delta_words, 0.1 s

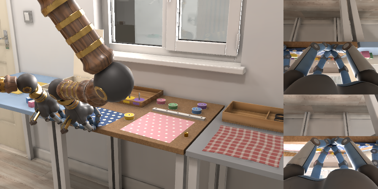R -226 547 1263, 32 77 56, -35 -45 82, 5, tips 0 -11 178, 12 -1 178, -1 14 178, -13 1 178. L -380 547 1350, 32 77 56, -88 46 -12, 4, tips 0 12 177, 11 1 176, -1 -11 176, -12 0 176. Base. Camera 560, 0 30 95, 100 0 0

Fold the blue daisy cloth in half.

R left 6 up 11 near 10 tipnear 2 tipleft 1 close 5t500502499i497501498m501497498r503499499 L left 6 up 12 near 11 tipnear 2 tipleft 1 close 4t500498498i496499498m500505497r506500497 B500500500
